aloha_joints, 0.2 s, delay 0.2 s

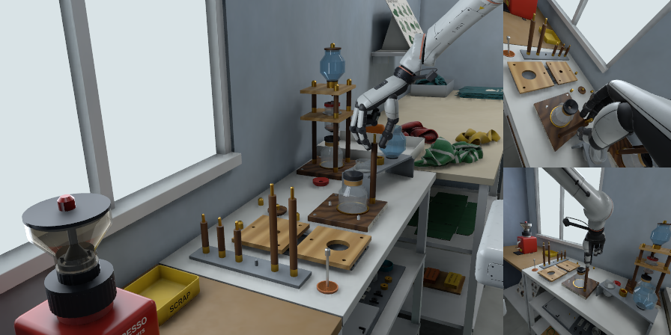R joints 42 10 113 28 62 -116, 514 -234 212, 1 -2 -100, 87 50 0, 22, tips 21 45 176, 34 88 178, 9 88 178, -14 57 94, -30 55 85. Torso joints 531. Base. Camera 121 1099 593, 50 -81 -31, -86 -51 -5
[0.735, 0.176, 1.966, 0.496, 1.080, -2.021, 0.16, 0.021, 0.045, 0.176, 0.034, 0.088, 0.178, 0.009, 0.088, 0.178, -0.014, 0.057, 0.094, -0.030, 0.055, 0.085, 0.531, 0.000, 0.000, 0.000]

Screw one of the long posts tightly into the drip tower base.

[0.690, 0.458, 1.576, 0.035, 1.740, -2.743, 0.16, 0.021, 0.045, 0.176, 0.034, 0.089, 0.178, 0.009, 0.088, 0.178, -0.014, 0.057, 0.093, -0.030, 0.055, 0.085, 0.531, 0.000, 0.000, 0.000]
